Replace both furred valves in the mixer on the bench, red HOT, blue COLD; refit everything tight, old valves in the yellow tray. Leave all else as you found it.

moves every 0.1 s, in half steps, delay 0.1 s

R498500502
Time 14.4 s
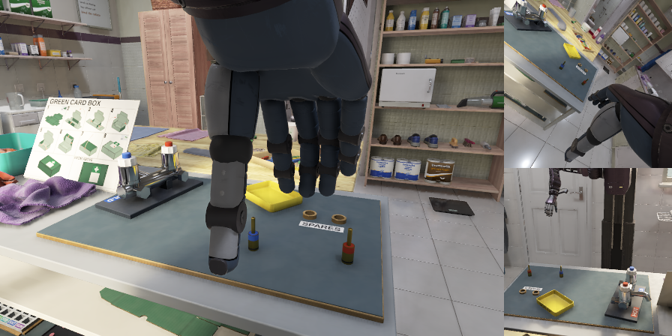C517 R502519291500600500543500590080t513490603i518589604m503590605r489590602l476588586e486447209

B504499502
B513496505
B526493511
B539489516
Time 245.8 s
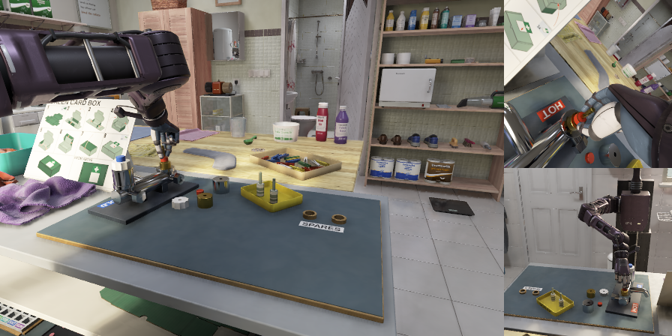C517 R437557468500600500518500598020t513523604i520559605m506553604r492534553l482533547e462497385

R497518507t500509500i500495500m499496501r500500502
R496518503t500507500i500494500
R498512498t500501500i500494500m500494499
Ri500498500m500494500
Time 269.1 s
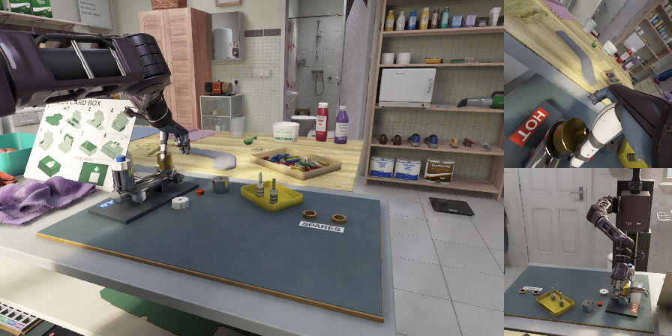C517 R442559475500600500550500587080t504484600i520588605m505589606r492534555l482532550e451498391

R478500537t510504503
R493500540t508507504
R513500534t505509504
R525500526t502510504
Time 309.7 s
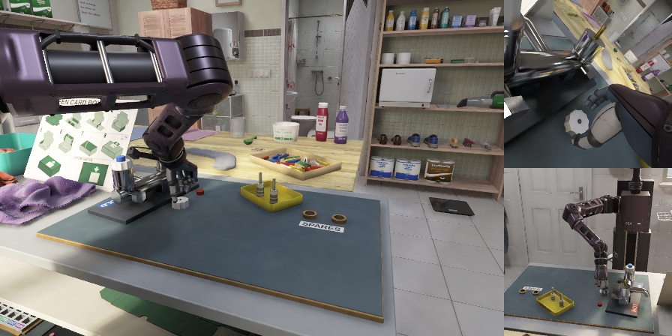C517 R453578441500600500517500598053t513507605i520572605m505573605r492534556l482533550e480501366

R498524498t500504500i500495500m500495500
R498516498t500504500i500495500m500495500
Rt500504500i500495500m500495500
Rt500504500i500495500m500495500
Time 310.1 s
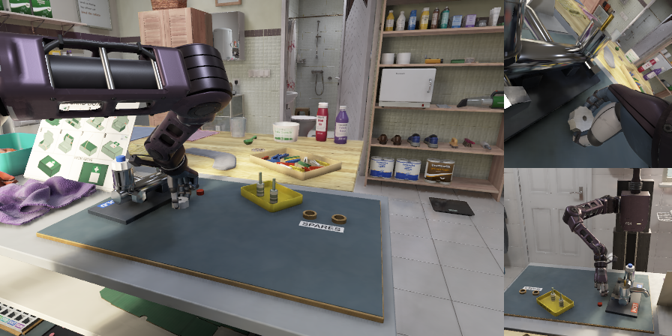C517 R454582441500600500517500599041t513512605i520565605m505566605r492534556l482533550e480504367

Rt500499500i499500500m500495500
Ri500501500m500495500
Rt500509499i500495499m500497499r500500499l500500499
Rt501519497i500491499m500495498r500500497l500500498
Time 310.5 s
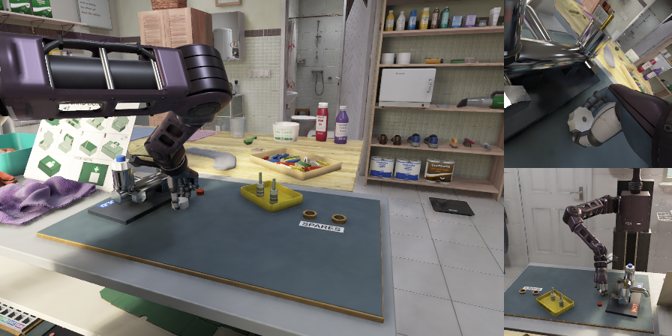C517 R454582440500600500517500599040t513510605i520565605m505561606r492534556l482533550e480504367

R498490500t500513498i499494499m500498498
R496476503t501513498i499494499m500495498l501500498
R492452510t501515497i499492498m500494498r500500498l501500498
R484428521t502516497i499491498m500493498r500500498e490452512
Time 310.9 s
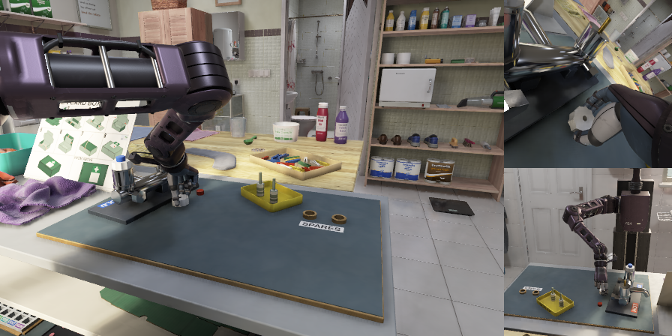C517 R453578441500600500517500598037t512513604i520564605m505563605r492534553l483533547e480502367

R476410535500500500500r500500498l500500498e481440520
R472402546t502516497m500492498r500500498l500500498e473438528
R467402551t502517497i499490499r500500498e469446528
R464402556r500500498l500500498e462450534
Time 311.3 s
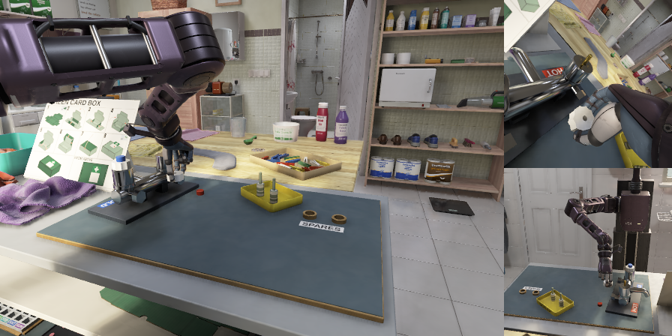C517 R449560449500600500517500598037t513514604i520564605m505562605r492534550l483533545e476491371

R463410560r500500498l500501498
R460414567i499490498
R459436565
R461460560r499501499l500501499
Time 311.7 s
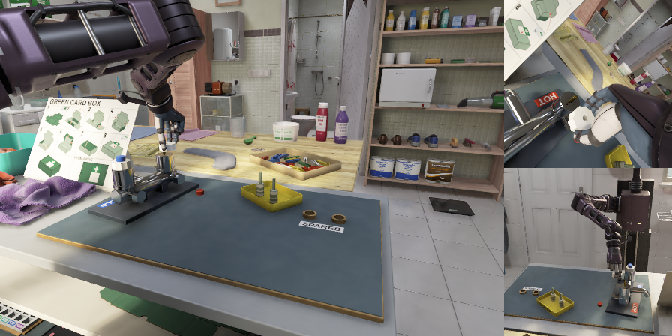C517 R443546460500600500517500598036t513513604i520563605m505562605r492534548l482534543e469485377

R470490548
R480510532
R489516516t502519496r500501499
hold
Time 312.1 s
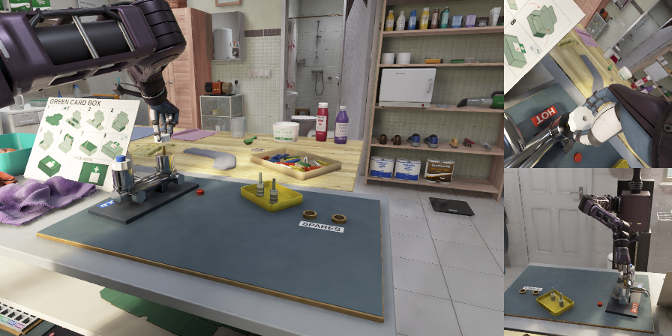C517 R438544469500600499517501598036t513513604i520563605m505562605r491535547l482535543e461486384

Ri499489498m500492498r500501499
Rt502520496
Ri498489498
R498500500t502521496m500491498
R500506500500500502500t502521495i498488497
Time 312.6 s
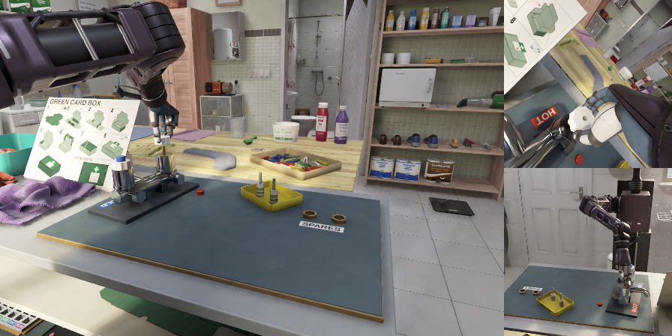C517 R438545469500600500517500598036t513514604i520563605m505562605r492536547l482535542e460487385

R500514500499500504500
R502518500499500504500m500491497
R500518498t502515497i499492498m500494498
R498514498
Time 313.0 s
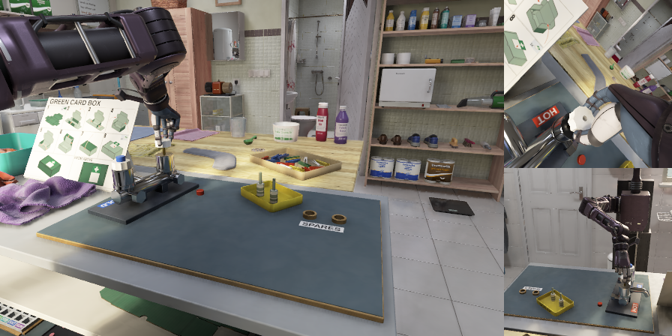C517 R438548469498600500517501598036t513513604i520563605m505562605r492536547l482535542e460489385

R498516498t502517497i499491499
Rt502519496i499490498m500492498
Rt502521496i499489499
Rt502522495i499488498m500491498
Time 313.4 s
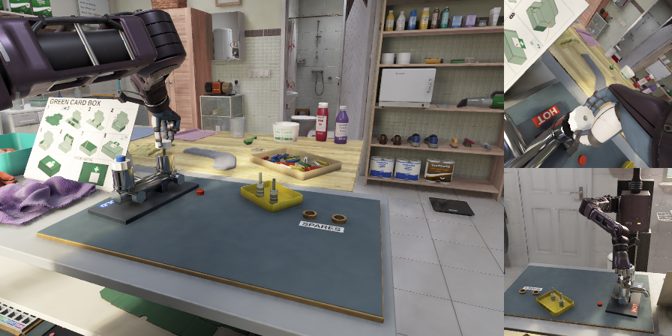C517 R438549469498600500517500598036t513513604i520563605m505562605r492536547l482535542e460490385

hold
hold
R498520498498508498500t503533490i498483496m499486495e491498506
R498528498500518498500t504539485i498479494m499483493
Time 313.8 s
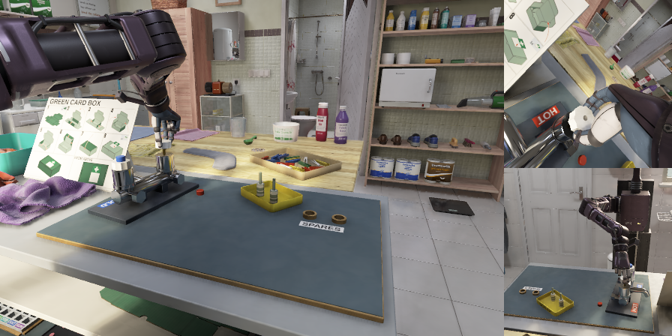C517 R438549469498600500518500598036t513514604i520563605m505562605r492536547l482535542e460490385

R496534499500524498500t505540484i498477493m499481493
R498538500500528498500t505540484
R498544500497528496500t505540484i498478494
R498546500497530496500
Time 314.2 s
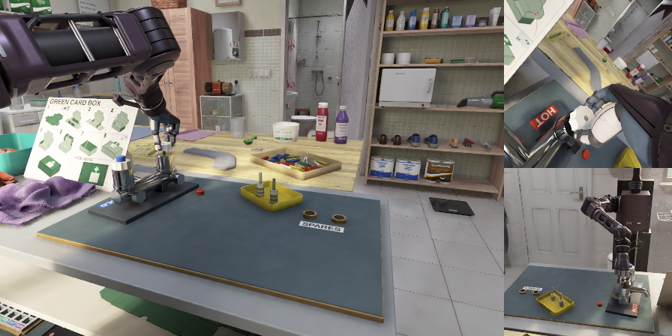C517 R438552469499600501535499594034t512514604i521563605m504561604r492536547l482535542e457490387

R498546500497526496500
R500544500498518498500
R500538500498494498500
R500532500496470499500
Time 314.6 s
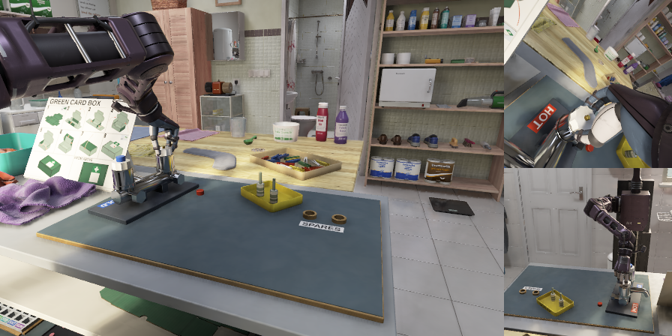C517 R438554469500600502546498589034t511515604i521562605m503561604r492536547l482535542e455491389

R500532500496454501500
R500532500496452501500e522516490
R498532500498468500500
R498532502498484498500
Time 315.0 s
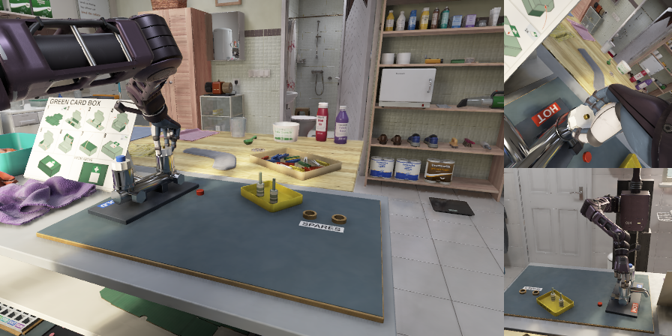C517 R438554469500600501521499598034t516515604i521563605m503560604r492536547l482535542e459492387

hold
hold
R496532501
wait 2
R496532501496516501500
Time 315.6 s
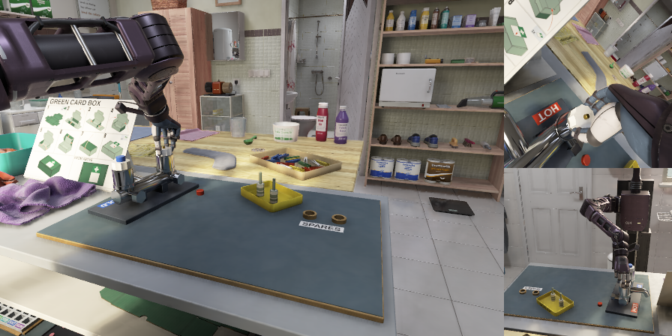C517 R438554469500600502518498598034t517515604i520563605m503560604r492536547l482535542e459492386

R496532501496534501500
R496532501496548499500
R498532500498544498500
R500532500498514498500
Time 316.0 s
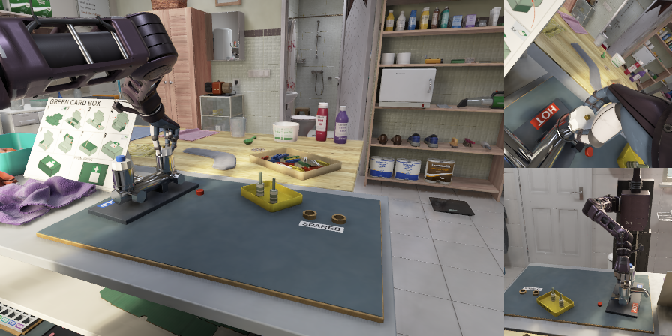C517 R437555469500600501542499591034t509515604i522562605m503561604r492536547l482535542e455491389

R502532502498480500500
R502532500496458501500e520512490
R502532500496454501500
R500532502496466499500
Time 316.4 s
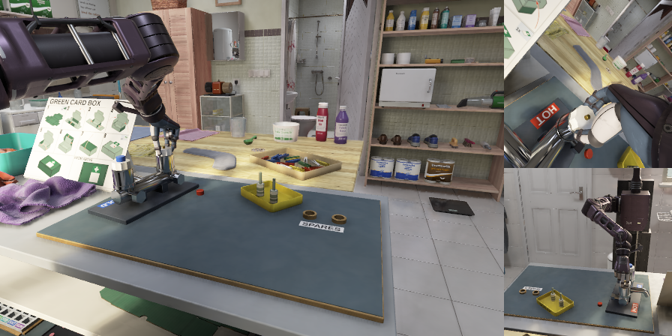C517 R438555469500600502528499596034t513515604i521563605m503561604r492536547l482535542e457491387

hold
hold
hold
R496522501t500538486i497480494m502484494
R496512501t499530491i498484496m502488496r500501500l500501500
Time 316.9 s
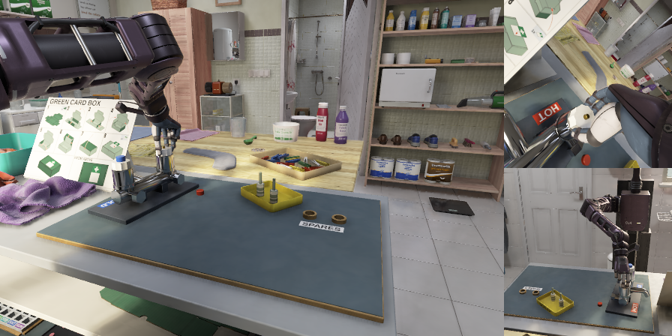C517 R438554469500600501518499598034t517514604i520563605m503560604r492536547l482535542e459492386

R496506501t498521496i499488498m502492498
R496500501t497516497i499490499m502494499
Rt497513498i499492499m502496499
Rt497511498i499494499m501497499
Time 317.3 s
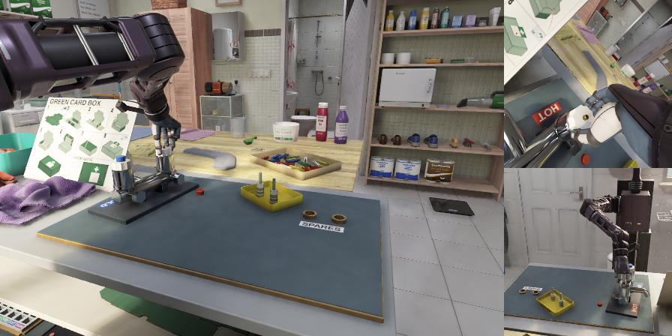C517 R438554469500600500518500598036t516513604i520563605m504560605r492536547l482536542e459491386

R496500499t499510499i499495499m501498499
R496498499t500508500i499496500m500498500r500499501l500499501
R496496499
Rt501507500i499496500m500498500r500499502l501499502
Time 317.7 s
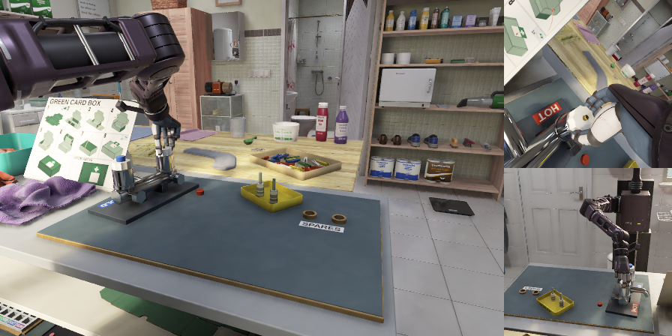C517 R438554469500600500518500598037t515512605i520564606m504561605r492536548l481535543e459491386

Rt500506499r500499502l501499502
Rr500499502l501499502
Rr500500502
Rt500503500i500498500m500499500r500500501
Rt500500501i500501500m500500501r500500499l500501499
Rt500498500i500502500m500502500
